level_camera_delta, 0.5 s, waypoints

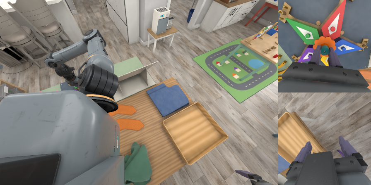R 478 558 -188, 14 99 3, 5 2 -100, 94. L -508 696 414, 0 100 0, 100 0 1, 28. Base. Head 86 63. Camera 780, 0 89 45, 100 0 0

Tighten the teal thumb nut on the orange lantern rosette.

R500500500 L499500500500567500472
